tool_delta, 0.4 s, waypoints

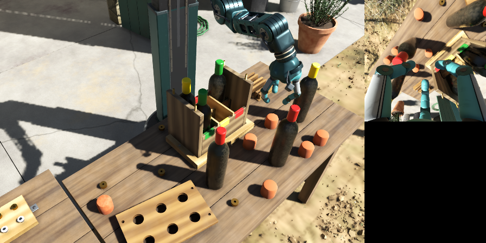R 314 692 788, -3 100 4, -81 -4 58, 50, tips 0 -33 152, 29 17 152, -29 17 153. Base. Camera 1037, 0 72 70, 100 0 0

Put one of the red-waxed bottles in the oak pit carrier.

R499503498500500500499t500500500i500500500m500500500 B529500495
